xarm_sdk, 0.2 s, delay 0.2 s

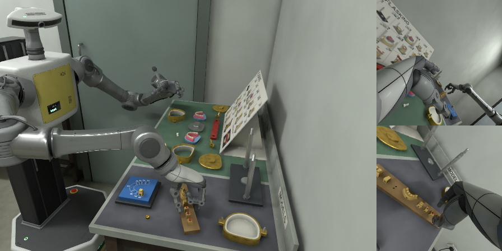R 829 -360 54, 8 -16 -98, 89 45 0, 17, tips 15 27 134, 17 74 136, 6 47 80, -11 44 71. L 570 162 193, 3 -100 -2, -99 -2 -17, 104, tips 9 10 133, 25 -112 135, 7 -113 135, -11 -113 131. Camera 952 -894 587, -22 87 -45, 96 27 4
right.set_servo_cartesian([828.9, -359.5, 53.7, -179.8, 10.2, 117.1])
right.set_gripper_position(138)
right.move_thumb(14.8, 27.5, 134.0)
right.move_index(16.7, 74.3, 135.7)
right.move_middle(6.3, 46.7, 79.9)
right.move_ring(-10.6, 43.9, 70.8)
left.set_servo_cartesian([570.3, 161.9, 193.3, -96.1, -80.2, -172.5])
left.set_gripper_position(850)
left.move_thumb(8.8, 9.9, 133.1)
left.move_index(24.9, -112.5, 134.8)
left.move_middle(6.5, -112.5, 135.3)
left.move_ring(-11.4, -113.2, 131.3)

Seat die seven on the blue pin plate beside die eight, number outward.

right.set_servo_cartesian([829.0, -359.1, 37.3, -179.8, 10.2, 117.1])
right.set_gripper_position(79)
right.move_thumb(15.8, 31.5, 134.0)
right.move_index(16.7, 68.3, 135.7)
right.move_middle(6.2, 46.8, 80.2)
right.move_ring(-10.6, 44.0, 70.7)
left.set_servo_cartesian([570.1, 161.9, 193.4, -96.1, -80.1, -172.5])
